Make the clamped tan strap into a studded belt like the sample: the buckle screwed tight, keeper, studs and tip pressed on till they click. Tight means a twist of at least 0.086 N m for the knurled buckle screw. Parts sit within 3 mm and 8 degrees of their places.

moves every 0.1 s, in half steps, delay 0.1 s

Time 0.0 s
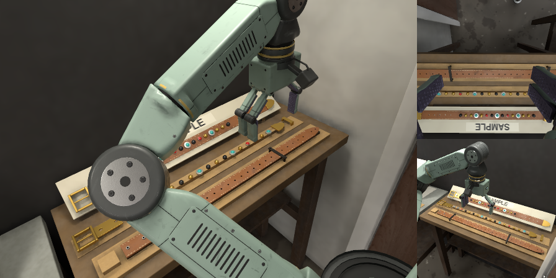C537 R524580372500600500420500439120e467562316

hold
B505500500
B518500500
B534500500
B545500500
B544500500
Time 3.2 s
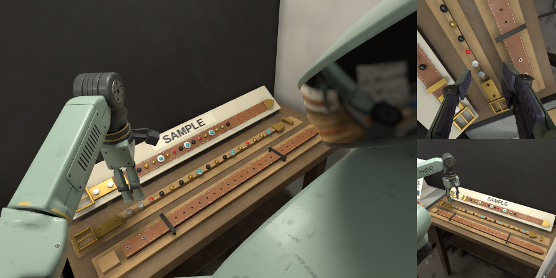C537 R442613362500600500522500402048e444575275

R418556473499458502500
R436558477499458502500
R459548486499466502500
R480536493502474501500
R496518499502486501500
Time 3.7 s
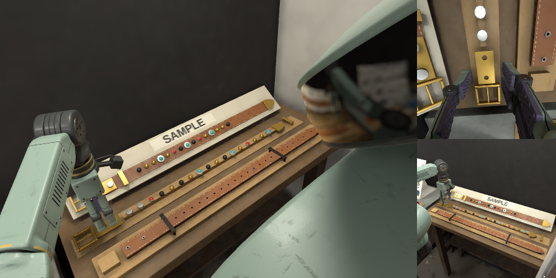C537 R423627356501600500555499417048e444582270

hold
hold
hold
R500510500
R500522500
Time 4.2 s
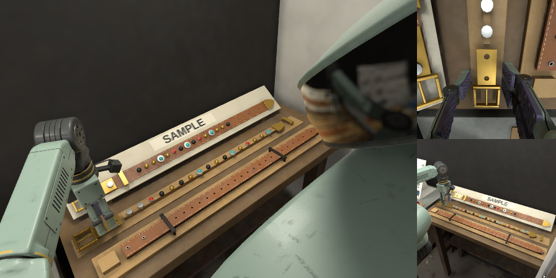C537 R422630355500600500561500420048e444583269

R500526500
R500522500
hold
R500506500
hold
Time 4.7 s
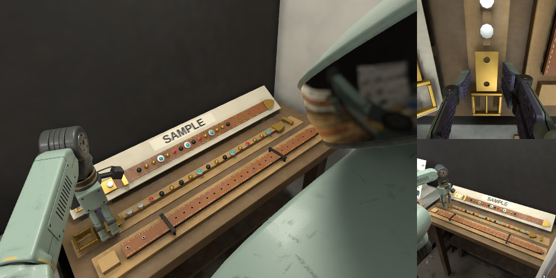C537 R422635355500600500560500420048e444585268

R500500500500500500460
R500500500500500500460
R500500500500500500460
R500500500500500500460
R500500500500500500464
hold
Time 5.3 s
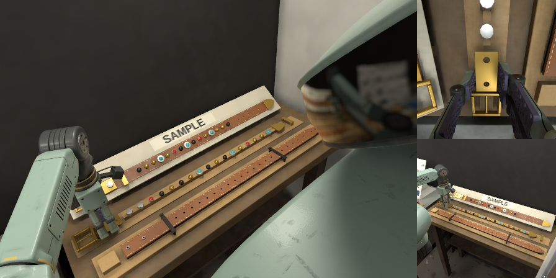C537 R422635355500600500560500420034e444585268

hold
hold
hold
hold
R500486500
R501472498
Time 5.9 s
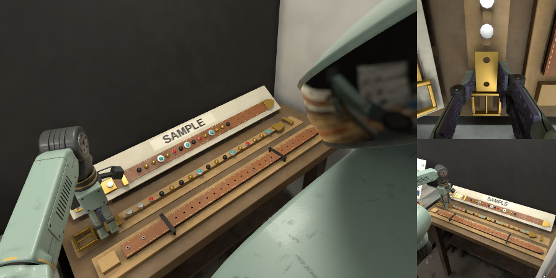C537 R422635355500600500560500420034e444585268

R513456490
R532450477
R558458460
R575476445
R580502442
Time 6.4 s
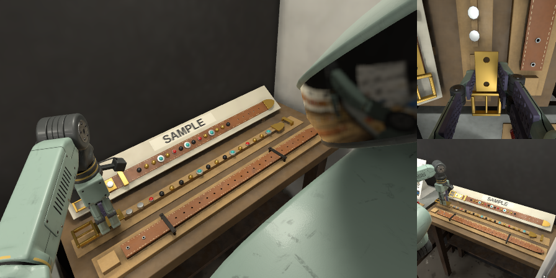C537 R429625351500600501560501420034e447580264

R572518449
R550526466e519506461
R523526482
R508518494
hold
